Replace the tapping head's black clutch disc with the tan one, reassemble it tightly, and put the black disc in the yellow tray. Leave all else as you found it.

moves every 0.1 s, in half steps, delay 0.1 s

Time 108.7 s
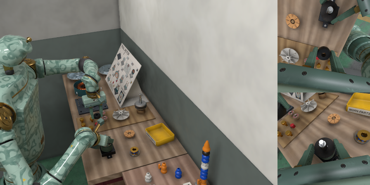C531 R448730519529564571592500462055e387722430 L434711542500600500407500463035e416669610

R500472500
R500462500
R498454500e521488504
R498452500
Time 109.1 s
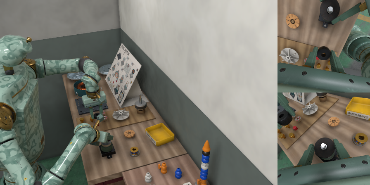C531 R449724519529564571592500462055e390720430 L434711542500600500407500463035e416669610

R513460506500504500500
R539476513500510500500
R566494524500516500500
R585510531500522500500
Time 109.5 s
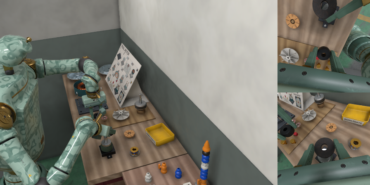C531 R454717521532564569590500457055e395717432 L434711542500600500407500463035e416669610

R596520535500526498500e538492552
R599524536500524498500e543480545
R598526534500524498500e548468540
R598526534500524498500e545466544
